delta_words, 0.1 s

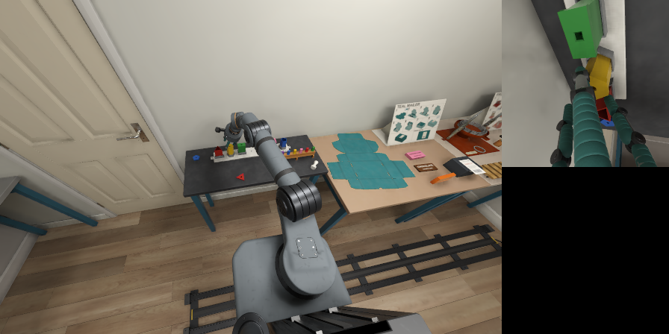R -148 777 795, -30 89 34, 59 45 -67, 60. Base. Head -9 52. Camera 883, 0 79 61, 100 0 0

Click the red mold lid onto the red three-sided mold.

R right 0 tipaway 0 B500500500
